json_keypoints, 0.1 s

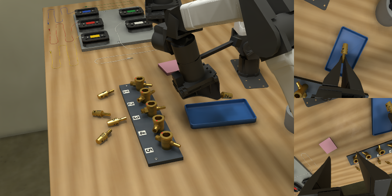R 276 -280 964, 0 1 -100, 3 100 1, 75. L 206 -80 862, -26 -12 -96, -25 97 -6, 7. Camera 406 805 1398, -2 -86 -51, -100 6 -6
{"right": {"points": [276.0, -280.5, 1083.6, 274.5, -327.3, 963.4, 277.0, -232.3, 963.9]}, "left": {"points": [237.0, -65.6, 976.9, 202.7, -67.2, 861.1, 209.3, -93.2, 862.7]}}

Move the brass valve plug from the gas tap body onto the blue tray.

{"right": {"points": [276.1, -280.5, 1083.7, 274.6, -327.3, 963.4, 277.1, -232.3, 963.9]}, "left": {"points": [241.2, -62.2, 965.3, 197.6, -69.2, 853.3, 203.6, -88.3, 853.9]}}
